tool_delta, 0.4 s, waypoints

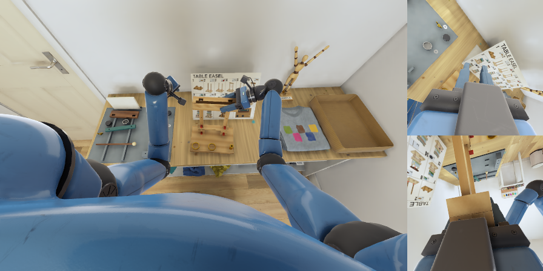R 95 555 477, -86 51 5, -6 -1 -100, 54. L -144 517 528, 7 77 64, 75 -46 47, 27. Base. Camera 1593, 0 88 48, 100 0 0

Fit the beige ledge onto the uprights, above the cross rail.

R601501559500500500490 L500500500 B500500500
